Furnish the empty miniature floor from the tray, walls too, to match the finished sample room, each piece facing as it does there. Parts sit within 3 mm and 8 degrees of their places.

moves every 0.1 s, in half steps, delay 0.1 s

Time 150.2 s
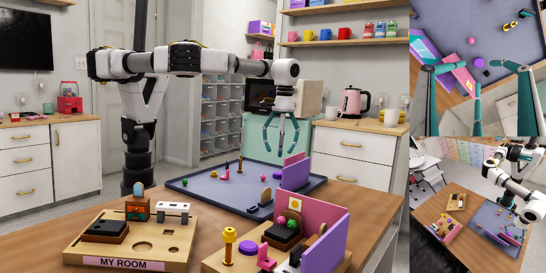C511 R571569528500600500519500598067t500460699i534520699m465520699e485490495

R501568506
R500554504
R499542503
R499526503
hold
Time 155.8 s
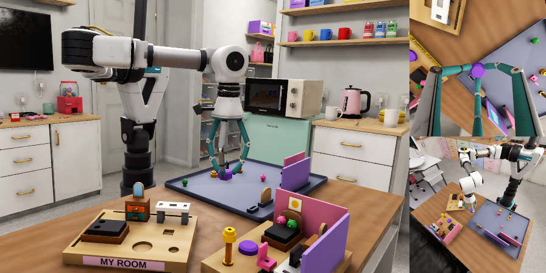C511 R513563449500600501527499596035t500477699i521512699m479512699e421486451

R416498389e426506489
R416498389498504501500e434506492
R416496389e438506494
R418496389500504500500e442506497
R418498389500504500500e449510498
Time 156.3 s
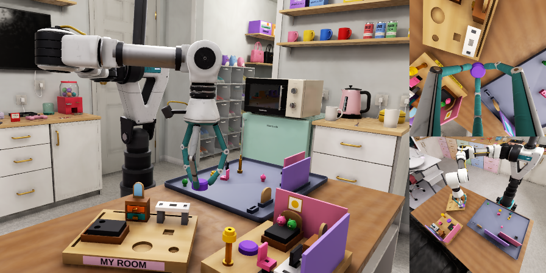C511 R497563427500600500529500596035t500477699i521512699m479512699e407487450

R418498389e454510499
R417498390498504501500e462508500
R417496390e469506501
R420496397498504501500e478506501
R431496408e491502500
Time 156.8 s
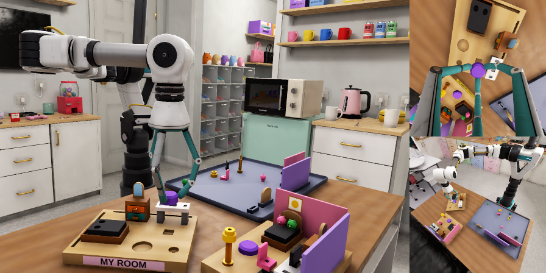C511 R480563405500600501531499595035t500477699i521512699m479512699e399488450

R445502427498504501500
R460512451
R476530472
R488548486
R495560496
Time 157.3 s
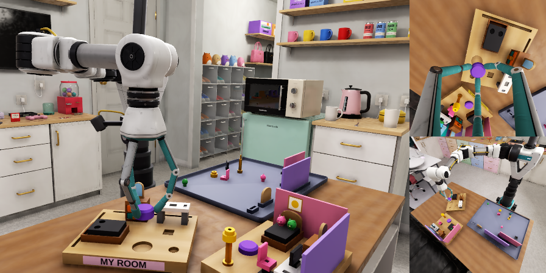C511 R473567394500600500533500594035t500477699i521512699m479512699e398490450

R498564501
R499558503
R500548504
R500532504
R500518504
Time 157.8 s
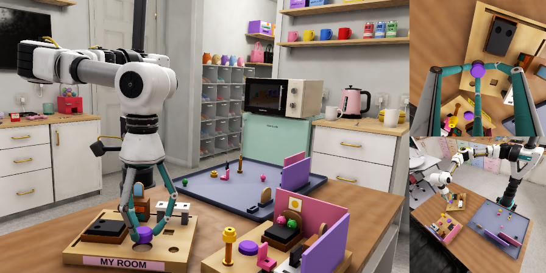C511 R472578394500600500533500594035t500477699i521512699m479512699e399494450

R499508503
hold
hold
hold
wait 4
R497498504
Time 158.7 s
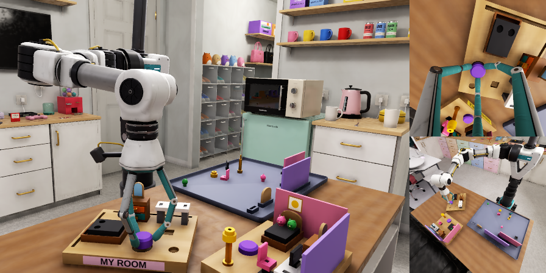C511 R472580394500600500533500594035t500477699i521512699m479512699e399495450

R496500502
R496502502
R499504503
R499506503
R499508503
R499510503
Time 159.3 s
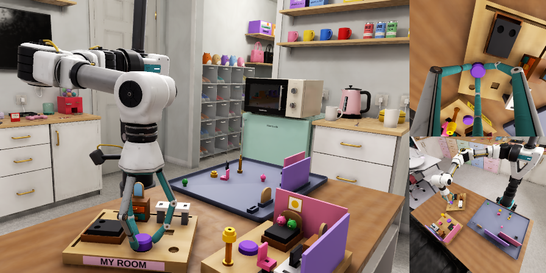C511 R472581394500600500533500594035t500477699i521512699m479512699e399495450

R499508503
hold
R500500504
hold
hold
hold
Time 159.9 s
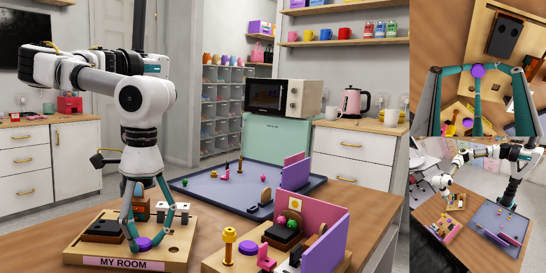C511 R472583394500600500533500594035t500477699i521512699m479512699e399496450

Rt500506498i492496498m508496498
Rt500502499i497499499m503499499
Rt500499500i501500500m499500500
Rt500499500i501500500m499500500
Rt500498500i502501500m498501500
Rt500498500i502501500m498501500
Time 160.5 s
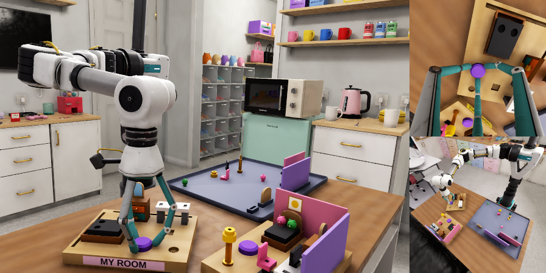C511 R472583394500600500533500594040t500474699i523513699m476514699e399496450

Rt500495500i504502500m496502500
hold
Rm498501500
Rt500499500i501501500
R499496503
R499490503
R500480504
R507458512e500486500
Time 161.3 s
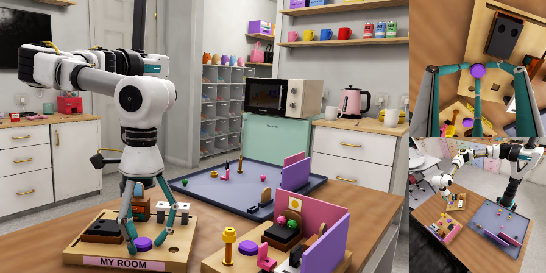C511 R472582394500600500533500594048t500470699i526515699m473515699e399496450

R514438526e502474499
R533426553502502499500
R550426577
R566446603
R576466618500502500500
